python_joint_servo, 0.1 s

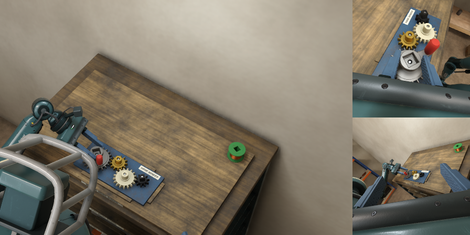R joints 7 53 30 134 -63 67 2, 352 -213 344, 43 89 -17, 80 -46 -40, 110. L joints -6 32 29 115 -95 93 -54, 385 315 81, 40 -69 -60, -87 -50 -1, 41. Torso joints 451. Base. Camera -156 -598 1589, 43 45 -78, 77 -64 6
right.servo_j([0.117, 0.921, 0.519, 2.334, -1.100, 1.166, 0.031])
right.gripper.move(0.110)
left.servo_j([-0.106, 0.562, 0.503, 2.009, -1.656, 1.631, -0.949])
left.gripper.move(0.041)
torso.move(0.451)
base.move(0.000, 0.000, 0.000)

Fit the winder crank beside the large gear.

left.servo_j([-0.118, 0.551, 0.498, 1.998, -1.666, 1.619, -0.972])
left.gripper.move(0.031)
